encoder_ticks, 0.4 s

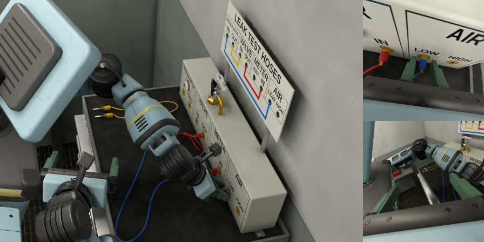R joints 84 36 9 144 -69 89 30, 269 -153 344, 28 91 -29, 95 -31 -5, 110. L joints 122 -4 -110 72 -120 65 89, 644 -74 53, 71 -1 -71, -1 -100 1, 31. Torso joints 450. Camera 203 -826 1072, 27 69 -67, 95 -29 9
3002,2456,2156,3685,1265,3063,2394,110,3437,2006,795,2870,681,2787,3055,31,450

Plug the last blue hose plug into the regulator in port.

3003,2456,2154,3685,1264,3063,2394,110,3490,2044,814,2990,700,2905,3169,31,450
